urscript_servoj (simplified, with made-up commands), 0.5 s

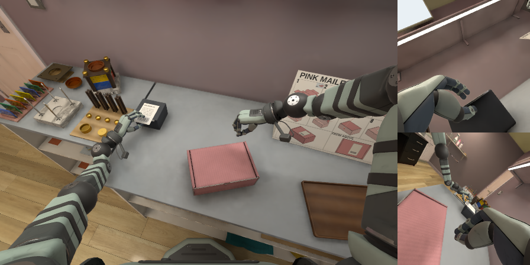R joints 124 18 -3 95 -46 -24 -67, 500 -140 182, -3 22 -97, 30 93 21, 0, tips 11 33 104, 18 40 105, 3 41 104, -11 42 102. L joints 42 25 105 20 -51 -50 -75, 641 249 80, 63 -63 -45, -48 13 -87, 25, tips 13 -21 105, 20 -58 106, 5 -58 105, -8 -34 56. Torso joints 767. Base. Head 0 54. Camera 128 0 709, 58 0 -82, 0 -100 0
right: servoj([2.1723, 0.3216, -0.0536, 1.6655, -0.8045, -0.4156, -1.1717])
right: rq_move(255)
right: set_thumb([0.011, 0.033, 0.104])
right: set_index([0.018, 0.040, 0.105])
right: set_middle([0.003, 0.041, 0.104])
right: set_ring([-0.011, 0.042, 0.102])
left: servoj([0.7372, 0.4426, 1.8295, 0.3497, -0.8824, -0.8721, -1.3132])
left: rq_move(177)
left: set_thumb([0.013, -0.021, 0.105])
left: set_index([0.020, -0.058, 0.106])
left: set_middle([0.005, -0.058, 0.105])
left: set_ring([-0.008, -0.034, 0.056])
set_torso([0.767])
set_base([0.000, 0.000, 0.0000])
set_head([-0.0001, 0.9491])

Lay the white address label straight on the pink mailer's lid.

right: set_thumb([0.011, 0.036, 0.103])
right: set_index([0.018, 0.041, 0.105])
right: set_middle([0.003, 0.040, 0.105])
left: servoj([0.7447, 0.4292, 1.8517, 0.3384, -0.8483, -0.8873, -1.3437])
left: rq_move(176)
left: set_middle([0.005, -0.058, 0.106])
